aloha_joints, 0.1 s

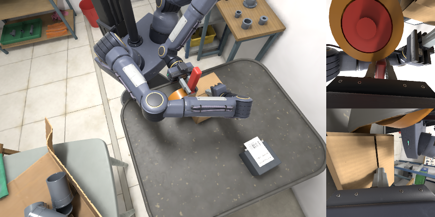R joints 14 84 65 55 -42 106 -21, 478 -24 151, -68 31 -67, -61 28 74, 0. L joints -26 61 24 126 17 -92 -29, 441 -128 271, 91 -42 0, 42 89 -16, 22. Torso joints 489. Base. Camera 590 -448 867, -29 28 -91, 77 63 -5
[-0.457, 1.063, 0.426, 2.195, 0.292, -1.600, -0.498, 0.20, 0.246, 1.468, 1.130, 0.959, -0.732, 1.845, -0.367, 0.00, 0.489, 0.000, 0.000, 0.000]

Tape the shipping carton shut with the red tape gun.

[-0.455, 1.053, 0.428, 2.198, 0.300, -1.597, -0.505, 0.00, 0.248, 1.470, 1.128, 0.965, -0.735, 1.840, -0.367, 0.00, 0.489, 0.000, 0.000, 0.000]
